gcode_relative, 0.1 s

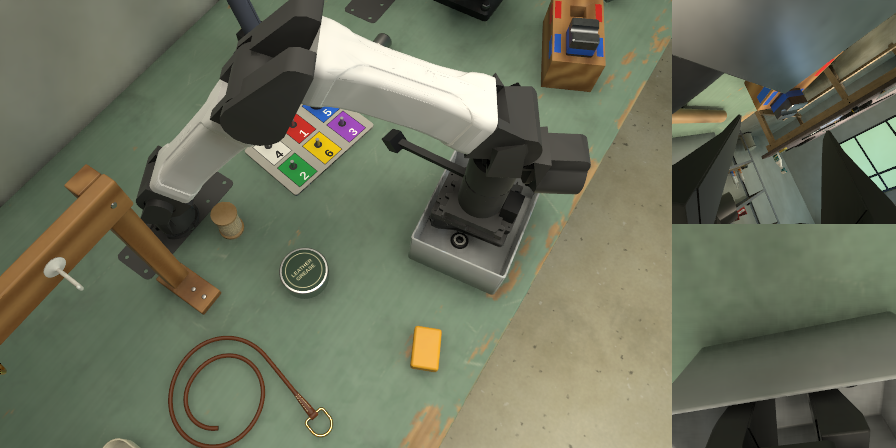R 395 -85 19, -1 2 -100, -13 99 2, 25. L 299 305 144, 76 -7 -65, 54 63 56, 75. Camera 501 -428 701, -30 33 -90, 82 57 -6

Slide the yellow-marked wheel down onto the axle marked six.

T1 G91 G1 X1.9 Y1.1 Z9.6 A0.0 B0.0 C0.0 S22.5
